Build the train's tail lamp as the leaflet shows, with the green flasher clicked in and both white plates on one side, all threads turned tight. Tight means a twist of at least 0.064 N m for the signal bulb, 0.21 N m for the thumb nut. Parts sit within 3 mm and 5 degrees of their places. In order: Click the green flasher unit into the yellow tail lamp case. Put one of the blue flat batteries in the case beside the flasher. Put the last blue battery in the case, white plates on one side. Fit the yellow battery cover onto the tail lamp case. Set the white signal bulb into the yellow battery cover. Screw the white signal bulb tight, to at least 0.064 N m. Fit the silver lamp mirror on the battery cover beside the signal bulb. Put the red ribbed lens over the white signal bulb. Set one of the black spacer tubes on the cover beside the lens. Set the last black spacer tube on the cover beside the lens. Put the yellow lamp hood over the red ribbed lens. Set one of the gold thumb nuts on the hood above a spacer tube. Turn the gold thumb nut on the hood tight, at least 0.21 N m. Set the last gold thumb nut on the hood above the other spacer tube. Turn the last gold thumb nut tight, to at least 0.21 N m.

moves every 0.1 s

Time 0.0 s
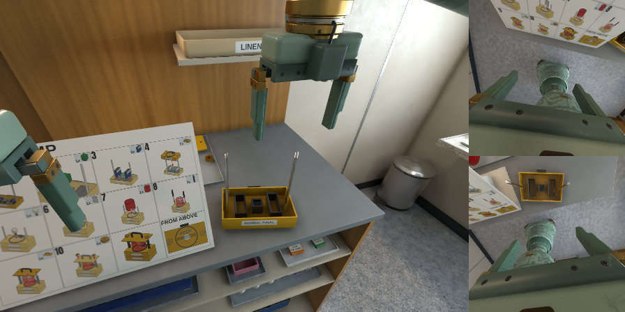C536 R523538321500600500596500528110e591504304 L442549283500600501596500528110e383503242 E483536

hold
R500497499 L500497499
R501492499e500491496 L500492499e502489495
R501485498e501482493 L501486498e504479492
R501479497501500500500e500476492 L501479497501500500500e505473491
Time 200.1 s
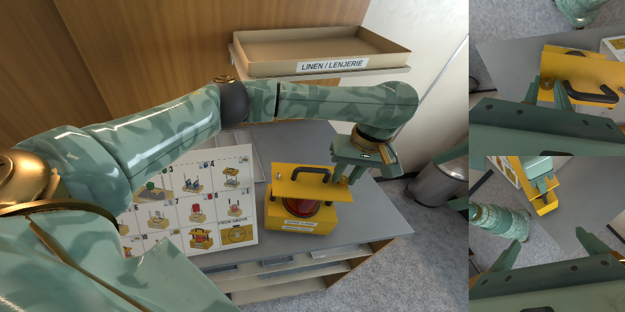C546 R606584315453587518536500593110e614542234 L569604330501600501402500522027e496551334 E539546

L500499499500515500500
L500499499500510500500
hold
hold
L500499499500506500500
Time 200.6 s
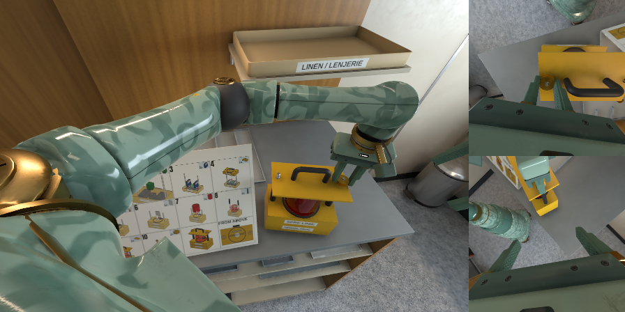C546 R606584315453587518536500593110e614542234 L569604330501600501406500533027e496551334 E539546

L500499499500510500500
L500499499500511500500
L500499499500511500500
L500499499500508500500
hold
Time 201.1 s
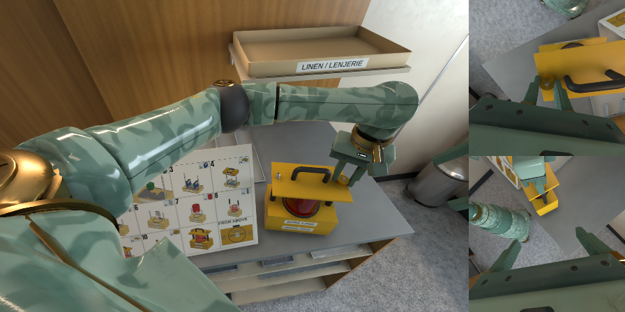C546 R606584315453587518536500593110e614542234 L569604330501600501411500546027e496552333 E539546

hold
L500499499500501500510
L500499499500501500509
hold
L499500500
L499498500
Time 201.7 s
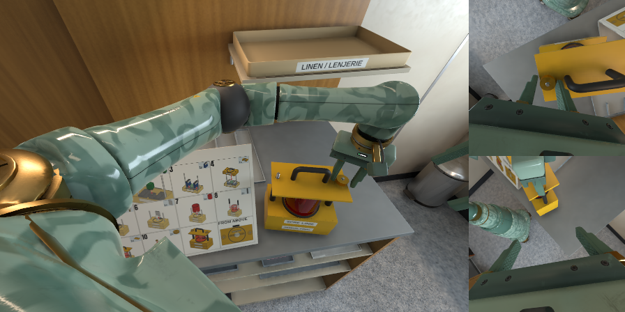C546 R606584315453587518536500593110e613542234 L569604330501600501412500547036e496552334 E539546

L499486500
L499473500
L496467502500498500500
L491467505501495499500
L482473512502488497500
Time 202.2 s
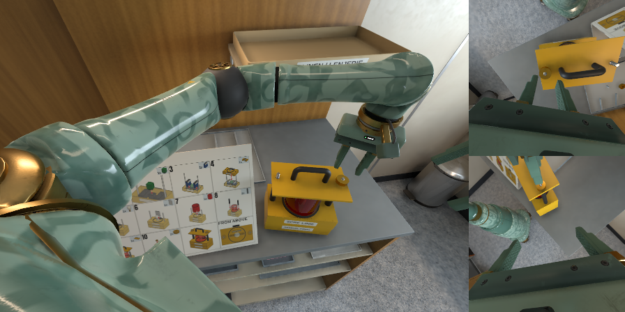C546 R606584315453587518536500593110e613542235 L567591331501600501410501544036e495544336 E539546

L472481519502481496510
L462489525503475495500
L456494530504471494500
L454498532504469493500
L453500533504468493500
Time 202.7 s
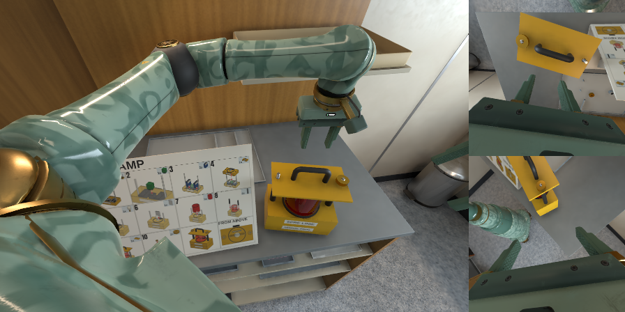C546 R606584315453587518536500593110e614542234 L548585345510599510400510500046e471540346 E539546

L453503532504468493500
L453505532504469493500
L453507530503469493500
L452509527502468493500
L452513521500468492500
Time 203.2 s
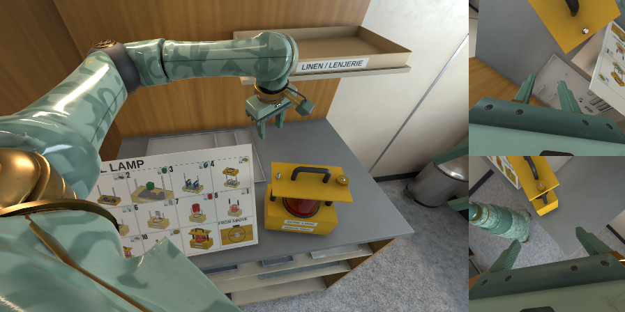C546 R606584315453587518536500593110e614542234 L525588361514597522416523451046e443541347 E539546

L453518515499469492500
L455521512497469493500
L458523513495468494500
L462526516493468495500
L467528520492469496500
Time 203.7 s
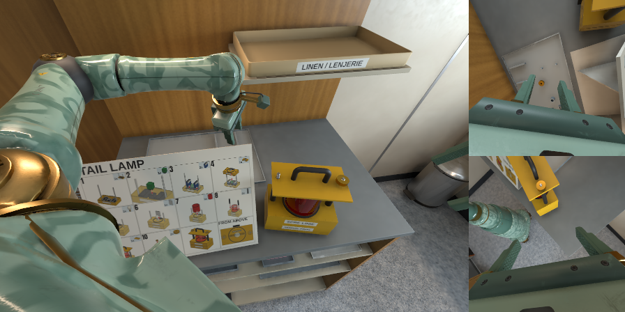C546 R606584315453587518536500593110e614542234 L500600371512596524468527409046e423544341 E539546

L471530523491469497500
L474531524491468498500
L476533524492468499500
L478534525492469500500
L480536525491469501500
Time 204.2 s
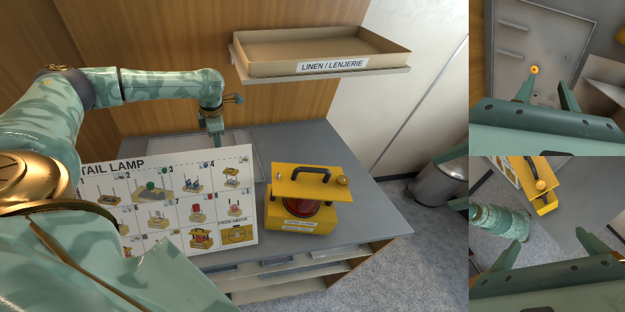C546 R606584315453587518536500593110e614542234 L486618384504599512526511404046e423549341 E539546

L481538524491470501500
L484538521493475501500
L488537516496481501500
L493532509498489501500
L498525504499495500500
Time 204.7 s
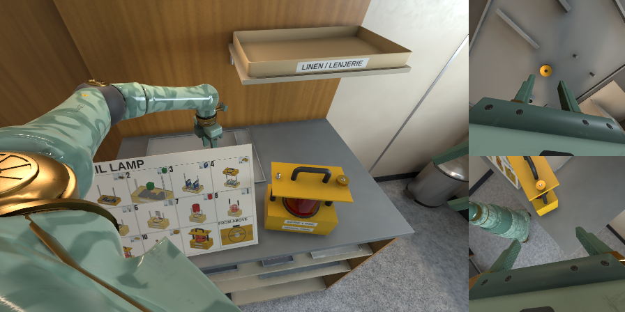C546 R606584315454587518536500593110e614542234 L478638394500600500562500422046e433557343 E539546

L500515501
L500506500
hold
hold
hold
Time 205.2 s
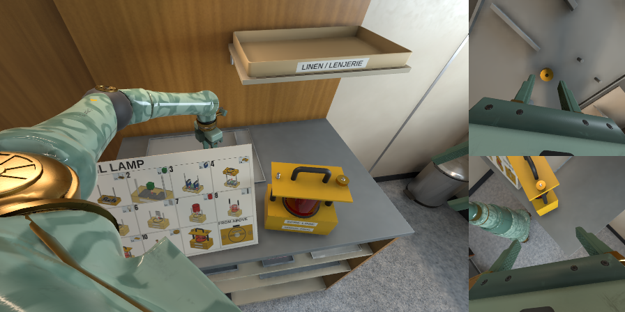C546 R606584315453587518536500593110e614542234 L478642394500600500563500423046e435560343 E539546

L501509500
L501519501e510507500
L501519501
L501513501
L500507500
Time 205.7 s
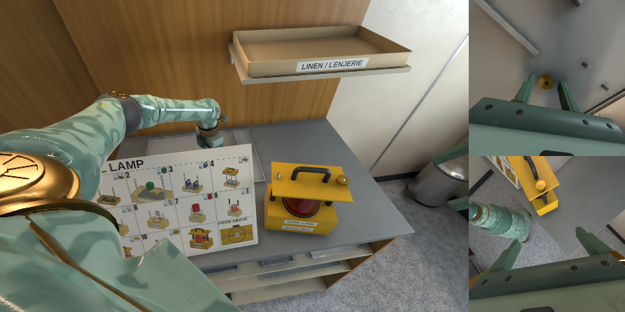C546 R606584315453587518536500593110e614542234 L479649394500600500563500423046e439563342 E539546

L500502499
hold
hold
hold
L500499500500500500478
hold
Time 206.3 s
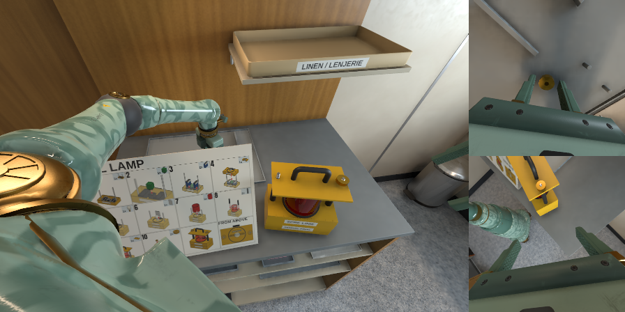C546 R606584315453587518536500593110e614542234 L479650395500600500563500423030e440563342 E539546

hold
hold
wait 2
L500487498501500499500
L502473497
L508461491502501497500
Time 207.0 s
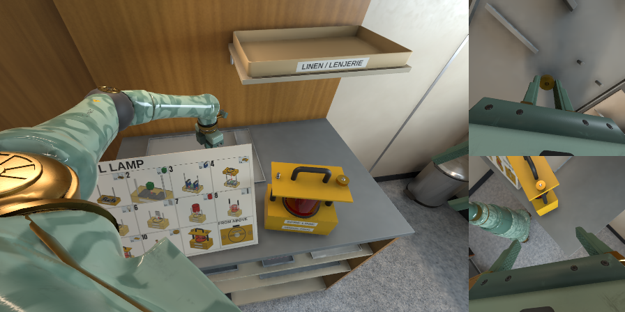C546 R606583315453587518536500593110e614542234 L480642394501600501563500423028e436560342 E539546

L515455485503503495500
L520453480504503493500
L523455476505503492500
L526457474505504492500
L528458474505504492500
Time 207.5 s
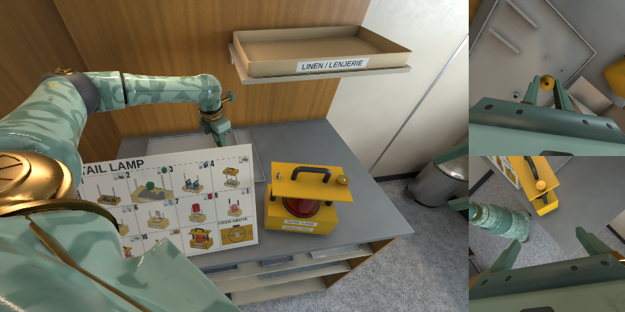C546 R606583315453587518536500593110e614542234 L491619382515598511558500419028e423550340 E539546

L530459474505504493500
L532461473504503494500e499487501
L534465473503503497500
L536467473
L538471472499502502500
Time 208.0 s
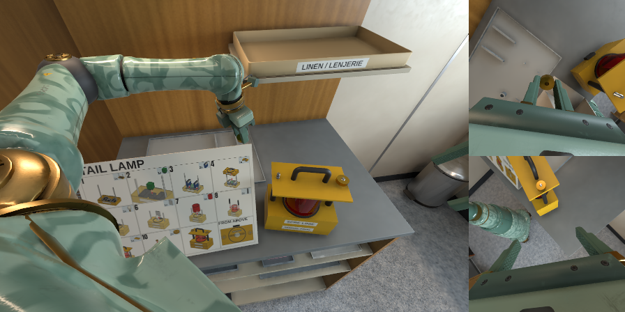C546 R606584315453587518536500593110e614542234 L509600368521596516554501416028e425544342 E539546

L539474470497503505500
L536477465495504507500
L532480460494505508500
L527483456494506509500
L524488455495507509500
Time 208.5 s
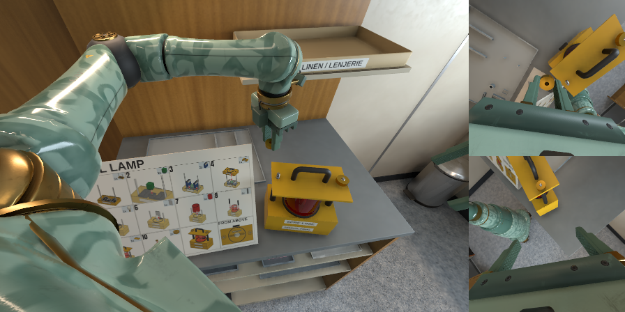C546 R606584315453587518536500593110e614542234 L526589347508599506546501411028e447537347 E539546

L519497460495506508500
L514505468496504506500
L508513480497503504500
L504519489
L501515496
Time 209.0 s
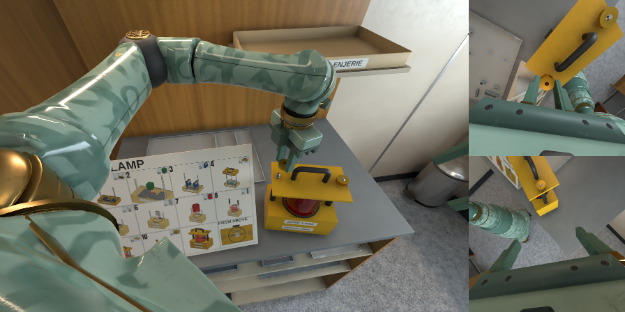C546 R606584315453587518536500593110e614542234 L532595335500600500541500409028e460537347 E539546

L500508499
L500503500
hold
hold
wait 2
Le500491500
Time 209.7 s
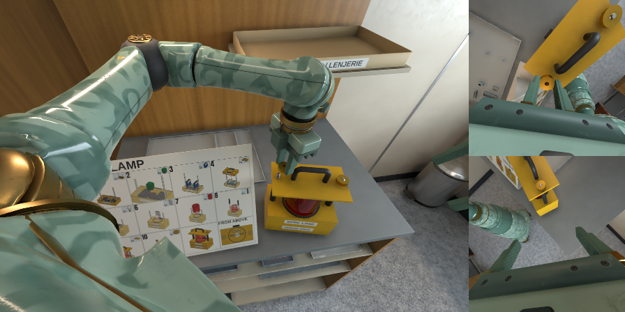C546 R606584315453587518536500593110e614542234 L532596335500600500541500409028e460538347 E539546

Le502479499
Le503472498
Le503471497
Re500500500 Le505470495
Le505470494
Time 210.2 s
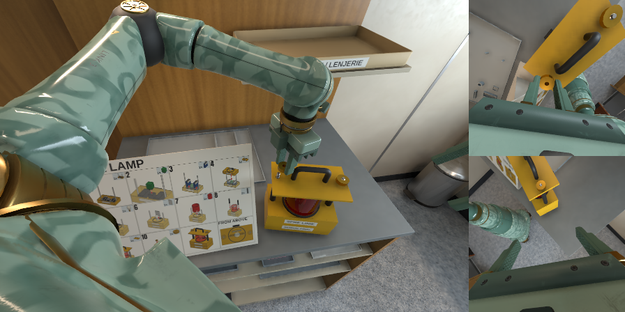C546 R606584315453587518536500593110e614542234 L532596335500600500541500409028e462525346 E539546

L499498500e507469492
Le507477493
hold
hold
hold
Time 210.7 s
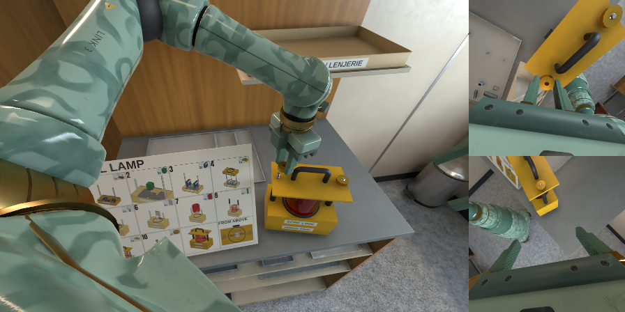C546 R606584315453587518536500593110e614542234 L532596335500600500541500409028e464516344 E539546

L499500500
L498501499
L496501498
L495501498
L495501498499500500500
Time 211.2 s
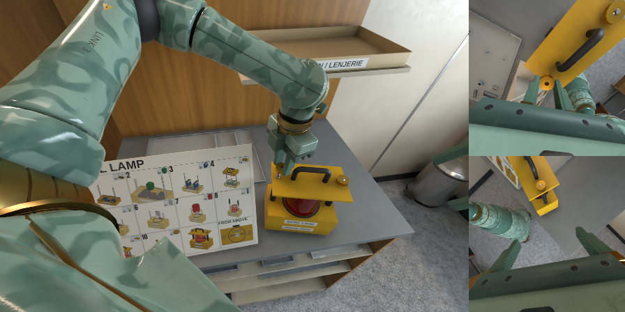C546 R606584315453587518536500593110e614542234 L530597335500600500541500409028e463516344 E539546

L496502498
L497503499
L498503499
L499504499
L499505499
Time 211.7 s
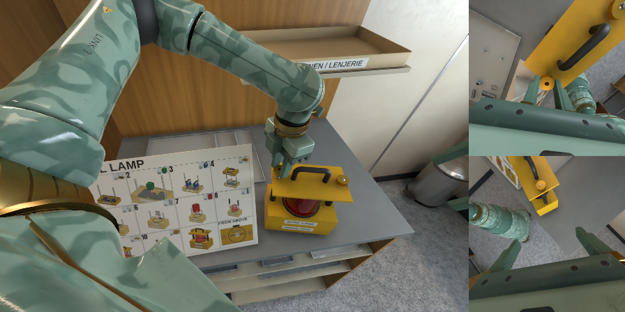C546 R606584315453587518536500593110e614542234 L529599334500600499541499409028e462517344 E539546

L500505500
L500505499
L499505499
L499504499
L499504499
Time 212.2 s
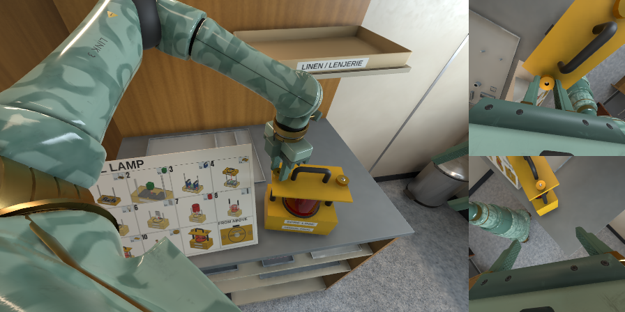C546 R606584315453587518536500593110e613542234 L529602334500600499541499409028e463519345 E539546

L499505499
L499504499
L499499499
hold
hold
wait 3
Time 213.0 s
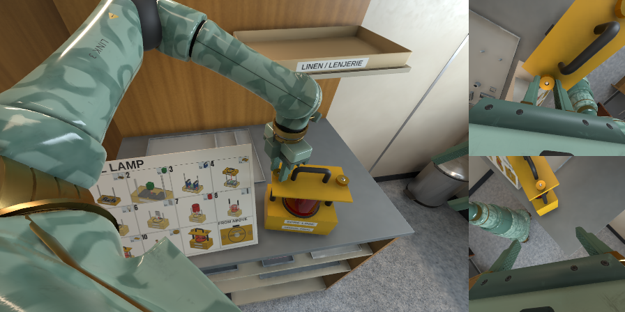C546 R606584315453587518536500593110e613542234 L529602334500600500541499409028e463519345 E539546

L500500499500522500500
L500500498500544500500
L500500498499553499500
L500500498499554499500
L500501498500554500500
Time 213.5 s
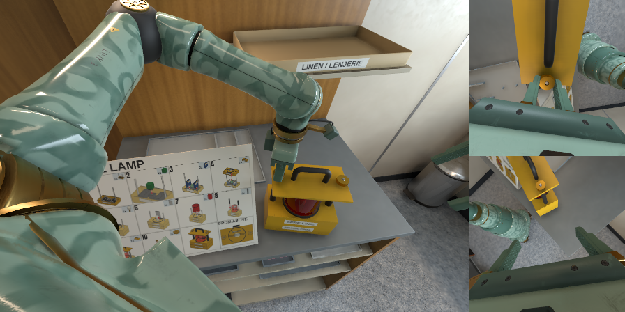C546 R606584315453587518536500593110e614542234 L529602334500600500462500407028e461525346 E539546

L500501498500554500500
L500501498499554499500
L500501498499554499500
L500501498499554500500e499510501
L500501497500554500500
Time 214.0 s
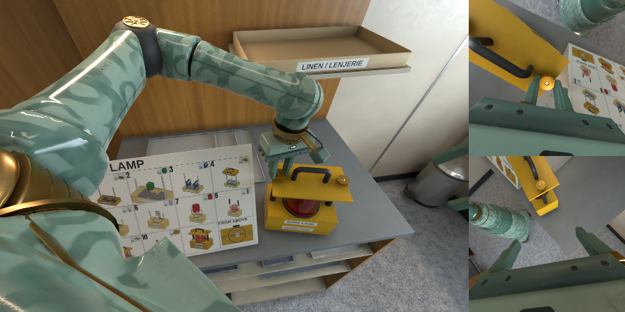C546 R606584315453587518536500593110e614542234 L529602335500600500402500480028e460532347 E539546

L500501497500555499500
L500501497499554499500
L500501497499554500500
L500501497499554500500
L500501497499554500500
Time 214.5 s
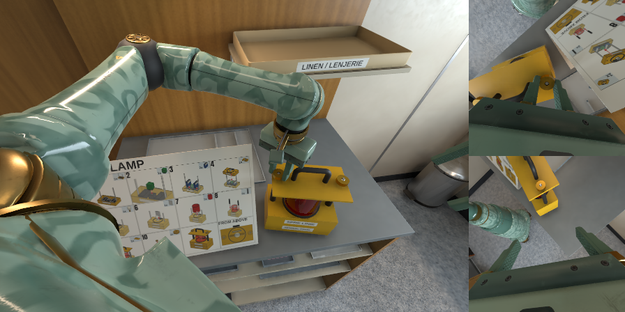C546 R606584315453587518536500593110e614542234 L529603335500600500430500571028e459538347 E539546

L500501497499554499500
L500501497499554499500
L500501497499554500500
L500501497499554500500
L500501497499547500500
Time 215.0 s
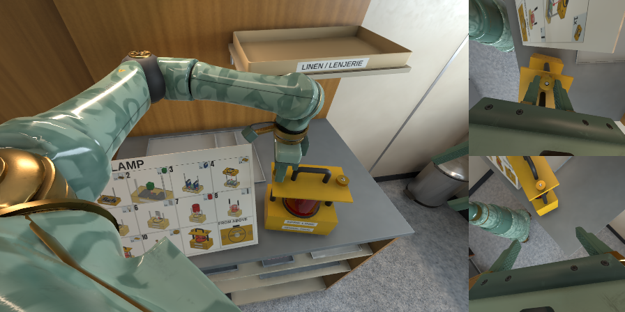C546 R606584315453587518536500593110e614542234 L529603335500600501519499598028e458545347 E539546

L500501497499510500500e500500500
L500501497499469500510
L500501497499448500507
L500500498499444500500
L500499500500444500500
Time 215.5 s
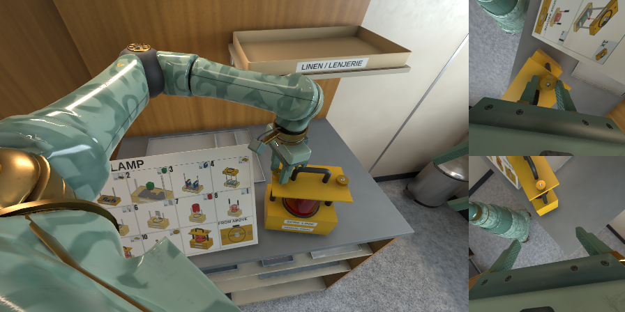C546 R606584315453587518536500593110e613542234 L529603334501600499457501590035e458542347 E539546

L499499499500444501500
L499499499500444501500
L500499500500444500500
L500499500500444500500
L500499500500444501500e504483499
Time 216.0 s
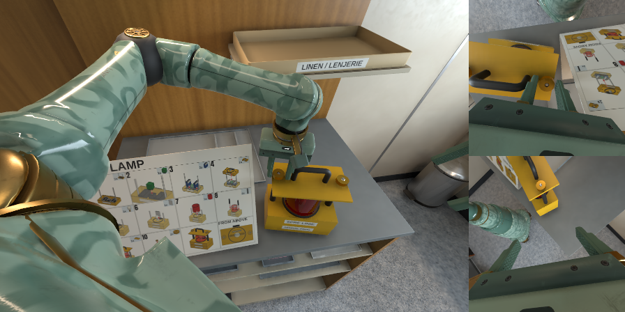C546 R606584315453587518536500593110e614542234 L529603334501600499400501509035e459536347 E539546

L500499500500445501500
L500499500501445500500
L499500499501444500500
L499500500500444501500
L500499500500445501500
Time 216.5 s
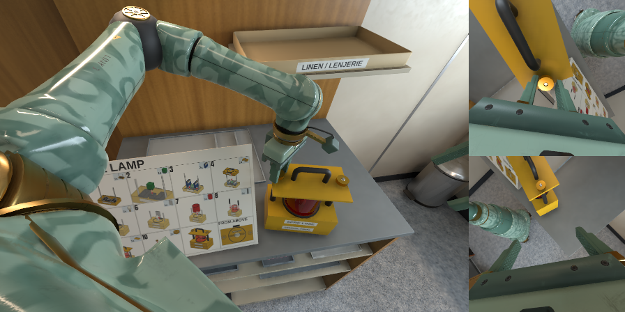C546 R606584315453587518536500593110e614542234 L529603334500600499442500419035e461528347 E539546

L500499500500444500500
L500499500500444500500
L499499500500444500500
L499499500500445500500e505484496
L500500499500444500500
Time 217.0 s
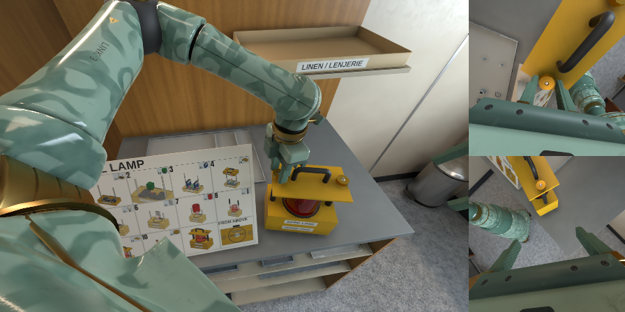C546 R606584315453587518536500593110e614542234 L529603334501600499540499408035e462521345 E539546

L500499499500444501500
L499499500500445501500e504491497
L499499500500444500500e501497499
L499500499500444500500e500500500
L500500499500444500500e500500500
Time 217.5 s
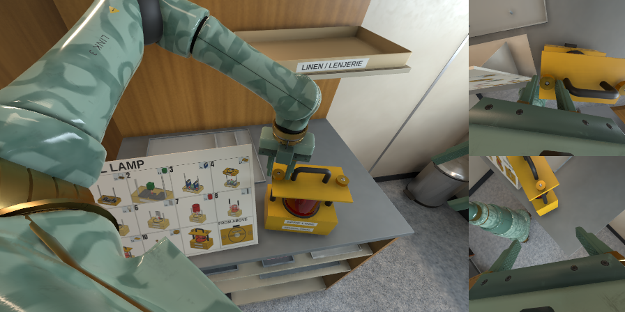C546 R606584315453587518536500593110e614542234 L529603334500600499599500487035e464517344 E539546

L500500499500444500500e500500500
L500499500500444500500
L499499500500448500500
L499499500500467500500
hold
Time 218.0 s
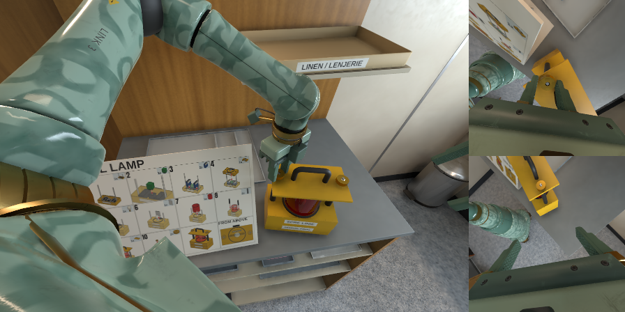C546 R606584315453587518536500593110e614542235 L529603334501600499578500563035e465513343 E539546

hold
hold
L500500499500523500490
L500500499500546500500
L499500499500556500500
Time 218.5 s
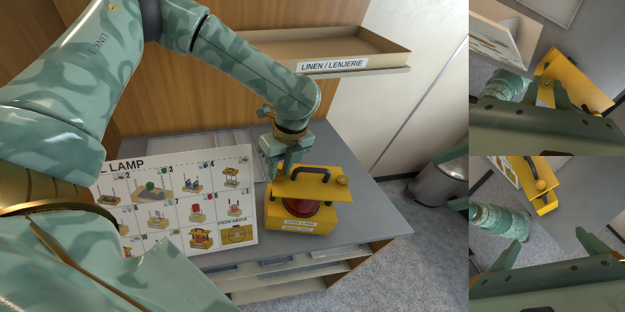C546 R606584315453587518536500593110e613542234 L529603334501600499597500525029e464516344 E539546

L499500499500557500500
L499500499500557500500
L499500499500556500500
L500500499500557500500
L500500499499557499500
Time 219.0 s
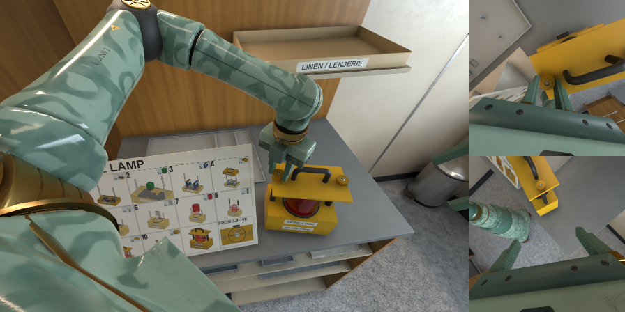C546 R606584315453587518536500593110e614542234 L529603334500600500570500428029e462524346 E539546

L500500499499556499500
L500500498500556500500
L500500498500556500500
L500500498499557500500
L500500498499556499500
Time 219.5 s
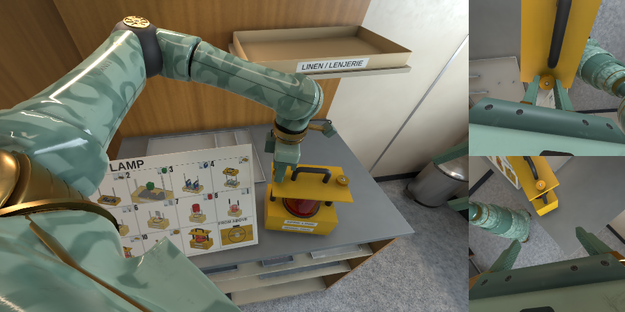C546 R606584315453587518536500593110e614542234 L529603335500600500473500404029e460532347 E539546

L500500498499557499500
L500500498500557500500
L500500497500556500500
L500500497499556500500
L500500498499557500500
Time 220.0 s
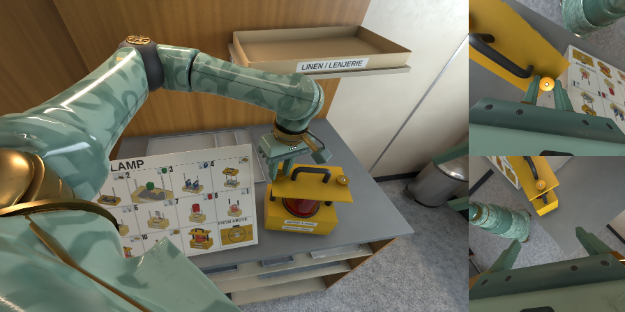C546 R606584315453587518536500593110e613542234 L529603334500600500407500464028e459539347 E539546

L500501498499557499500
L500501498499556499500e498510500
L500501498500556499500
L500501498500557499500
L500501498499557499500
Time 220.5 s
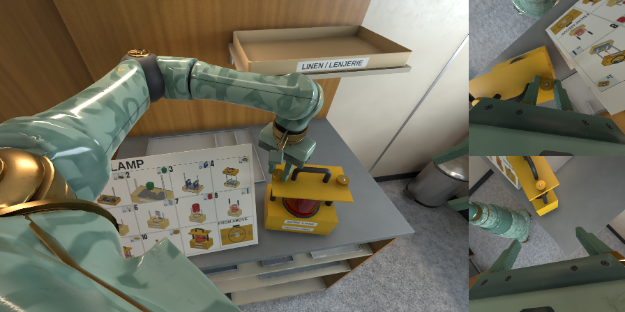C546 R606583315453587518536500593110e614542234 L529603334500600500423500564028e458544347 E539546

L501501498499549500500
L501500497499510500500
L501500497500468500510
L501500497500447500507
L501500498500443500500
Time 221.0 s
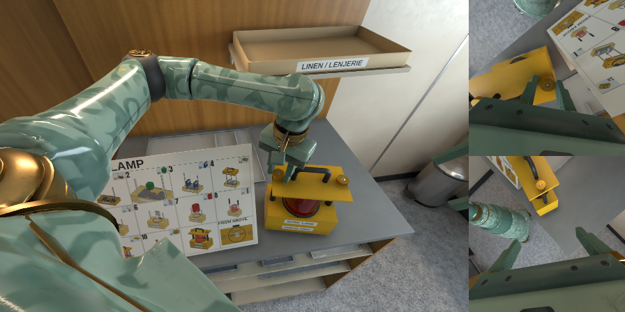C546 R606583315453587518536500593110e613542234 L529603334500600500415500552035e458544347 E539546

L500500500500443500500
L499500500500444500500
L499499500500444500500
L500499500500444500500
L500499500500443501500
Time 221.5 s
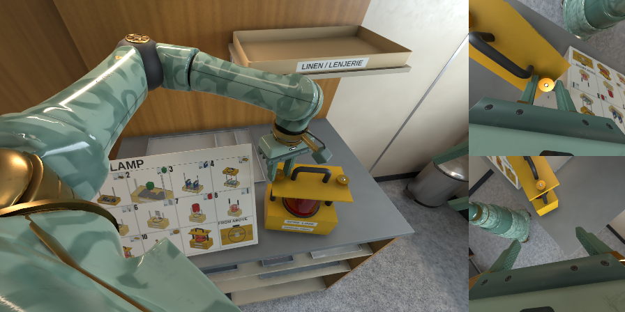C546 R606583315453587518536500593110e614542234 L529603334501600500412500452035e458538348 E539546

L500499500500443501500
L500499500500444500500
L499500500500444500500
L499499500500444500500
L500499499500444501500
